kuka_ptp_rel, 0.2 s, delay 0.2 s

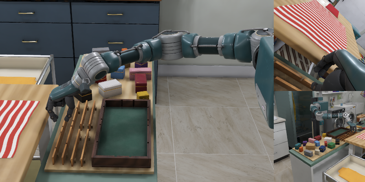R joints 78 30 -79 73 48 -61 49, 734 -103 888, 9 0 -100, 100 1 9, 22, tips 15 28 124, 24 65 126, 6 65 125, -10 40 66, -21 39 60. Torso joints 632. Base. Camera 442 1108 1647, 3 -88 -47, -100 -3 1

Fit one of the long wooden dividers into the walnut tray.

PTP_REL {A1 0.01, A2 -0.03, A3 -0.01, A4 -0.05, A5 0.02, A6 0.01, A7 -0.02}
GRIP(21.7)
